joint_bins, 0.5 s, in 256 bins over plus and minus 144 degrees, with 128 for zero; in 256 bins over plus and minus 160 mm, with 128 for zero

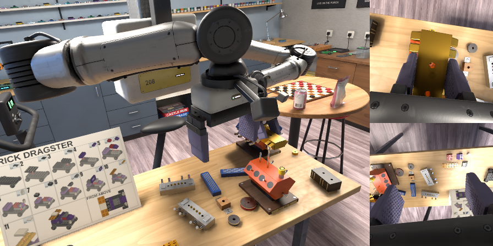R joints 100 28 -89 79 -82 97 -128, 603 -149 432, 0 0 -100, 0 -100 0, 94. L joints 65 57 -88 142 33 -82 78, 403 197 244, 55 -8 -83, -15 -99 -1, 41. Torso joints 574. Base. Camera 889 -380 645, -79 43 -43, 51 85 -8

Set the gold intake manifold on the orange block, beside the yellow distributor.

128 128 128 128 128 128 128 255 127 127 128 128 126 127 130 86 128 128 128 128
